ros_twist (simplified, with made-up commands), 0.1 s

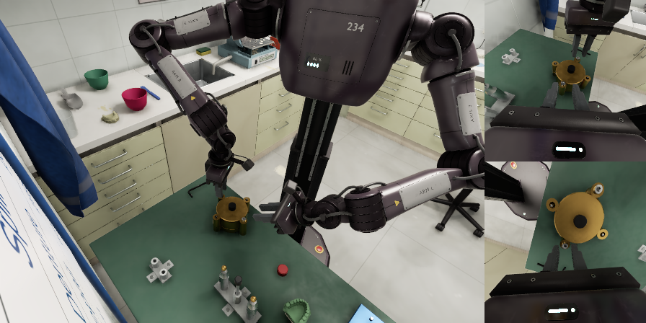R 325 -222 975, 0 1 -100, 100 5 0, 24. L 388 -69 1015, -12 -80 -58, -99 13 3, 28. Camera 860 34 1631, -70 -25 -67, -37 93 4

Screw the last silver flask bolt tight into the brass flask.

right_twist: {linear: {x: -0.001, y: -0.003, z: 0.000}, angular: {x: 0.00, y: 0.00, z: 0.00}}
right_gripper: {position: 0.024}
left_twist: {linear: {x: 0.006, y: -0.022, z: -0.052}, angular: {x: 0.05, y: -0.09, z: -0.01}}
left_gripper: {position: 0.028}
